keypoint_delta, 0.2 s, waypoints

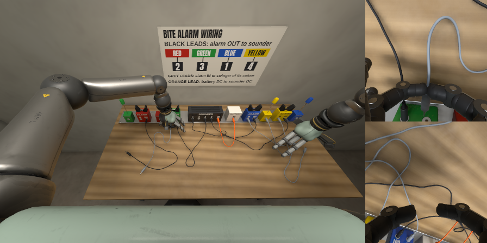R 512 534 300, -14 99 10, -76 -5 -64, 24, tips 0 -22 129, 23 102 130, 0 20 130, -23 103 129. L -71 608 428, 10 100 1, -99 10 4, 0, tips 0 10 128, 23 -80 145, 0 -6 131, -23 -77 145. Base. Head 0 52. Camera 661, 0 79 62, 100 0 0

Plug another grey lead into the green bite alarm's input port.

R500500500t500500500i500500500m500500500r500500500 L500516514500500500500500501t500488493i500500500m500519487r500500500 B500500500 E499500
